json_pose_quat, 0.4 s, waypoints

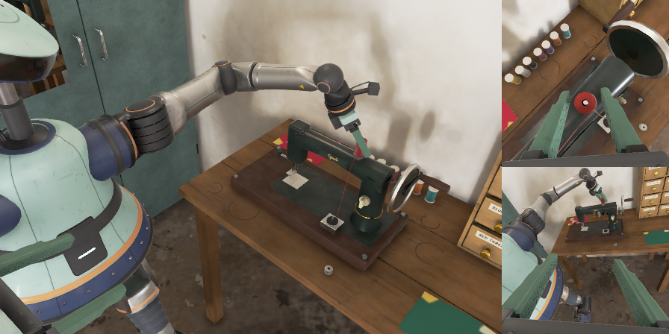R 376 -73 518, -24 87 -43, 94 11 -32, 80. L 334 675 274, 34 37 -87, 74 -67 0, 44. Camera 728 -172 928, -53 57 -63, 73 68 0
{"right": {"position": [0.376, -0.073, 0.518], "rotation": [0.476, -0.623, -0.571, -0.242], "gripper": 0.080}, "left": {"position": [0.334, 0.675, 0.274], "rotation": [0.104, -0.882, -0.394, -0.238], "gripper": 0.044}}

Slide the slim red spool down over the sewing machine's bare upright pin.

{"left": {"position": [0.330, 0.672, 0.283], "rotation": [0.104, -0.881, -0.394, -0.239], "gripper": 0.080}}
